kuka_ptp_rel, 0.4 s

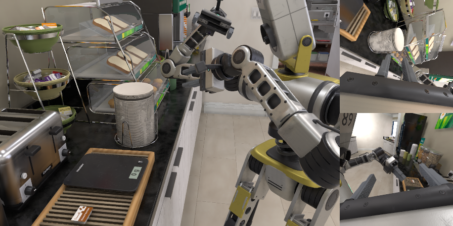R joints 62 73 42 139 -55 85 20, 177 -216 439, 74 67 -7, 64 -66 38, 110. L joints 90 16 -60 117 -102 56 91, 330 -149 312, 16 -90 -41, -36 -44 83, 29. Torso joints 414. Camera 845 492 562, -53 -75 -40, -82 58 -1

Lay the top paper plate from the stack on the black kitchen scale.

L: PTP_REL {A1 0.46, A2 -18.51, A3 -6.97, A4 -16.48, A5 -7.10, A6 2.39, A7 18.50}
L: GRIP(14.9)
